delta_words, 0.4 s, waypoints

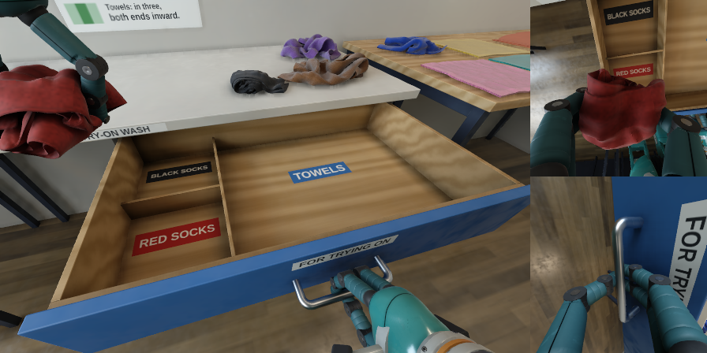R 118 337 110, -16 76 63, -19 -65 74, 0, tips 0 -4 143, 12 3 146, -12 4 146. L -228 110 225, 0 100 0, 100 0 8, 46, tips 0 36 145, 12 -27 147, -12 -27 146. Base. Head -14 43. Camera 1045, 0 68 73, 100 0 0

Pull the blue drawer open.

R right 3 up 4 near 17 tipaway 0t500517489i500485492m500484492 L up 1 near 1 tipaway 0 close 1t500500500i500500499m500500499 B500500500
